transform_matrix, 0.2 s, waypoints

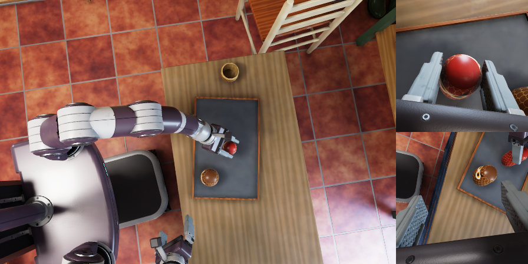R 316 -160 300, 17 55 -82, 88 29 38, 94. L 568 40 92, 56 -44 -70, -62 -78 0, 48. Base. Camera 414 -14 1416, 4 11 -99, 97 -26 1
right matrix: -0.446 0.879 0.171 0.316 0.782 0.290 0.552 -0.160 0.435 0.380 -0.816 0.300; gripper: 0.094
left matrix: 0.548 -0.620 0.561 0.568 -0.437 -0.785 -0.440 0.040 0.713 -0.004 -0.701 0.092; gripper: 0.048
base: 0.000 0.000 0.000

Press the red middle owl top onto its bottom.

right matrix: -0.445 0.879 0.170 0.318 0.782 0.290 0.552 -0.160 0.436 0.378 -0.817 0.300
left matrix: 0.564 -0.612 0.554 0.567 -0.442 -0.791 -0.424 0.043 0.698 -0.006 -0.716 0.090; gripper: 0.039
